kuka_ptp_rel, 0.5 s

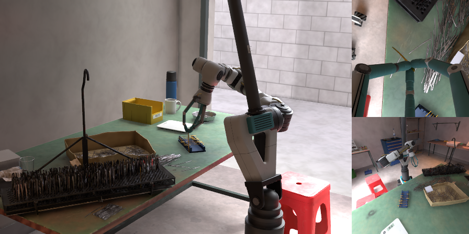R joints 123 23 -67 124 -81 98 -68, 413 50 216, 28 21 -94, 95 -18 25, 0, tips 0 -4 199, 7 2 200, -8 3 200. Torso joints 134. Base. Camera -1056 1460 843, 71 -65 -27, -67 -74 1

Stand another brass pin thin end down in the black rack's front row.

PTP_REL {A1 -2.95, A2 -15.64, A3 -0.81, A4 -7.50, A5 -7.59, A6 -7.22, A7 -34.78}
GRIP(0.0)
